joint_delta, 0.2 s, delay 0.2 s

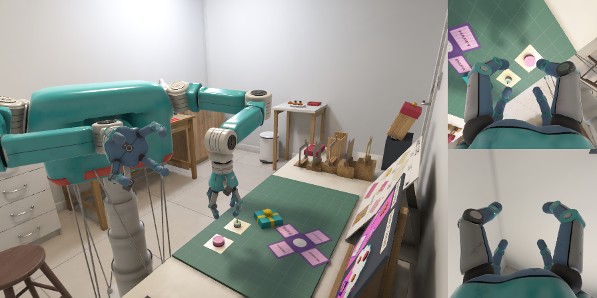R joints 83 31 -74 105 -7 -83 43, 598 -24 420, 99 10 5, -11 75 66, 86, tips 0 -50 123, 49 0 123, 0 49 123, -49 0 123. L joints 71 56 -75 107 -97 82 -3, 440 226 146, 0 1 -100, 37 -93 -1, 61, tips 0 38 123, 37 0 123, 0 -37 123, -37 0 123. Torso joints 481. Camera 1042 -126 579, -81 48 -33, 52 85 -4

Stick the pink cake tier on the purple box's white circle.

R469485461501210459642501t500501500i500500500m500500500r500500500 L449461470483429455575499t500499500i501500500m500499500r499500500 T502
